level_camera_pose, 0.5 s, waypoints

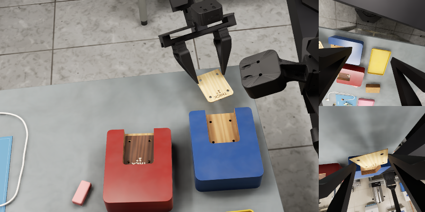R 61 751 625, 25 72 -65, 93 0 36, 55. L 186 574 374, -1 100 0, 1 0 -100, 66. Camera 810, -4 81 59, 100 5 0
R515688406525572435593500536055 L547644344499600500501500400066

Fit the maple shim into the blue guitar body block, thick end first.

R518688404503572431600501504052
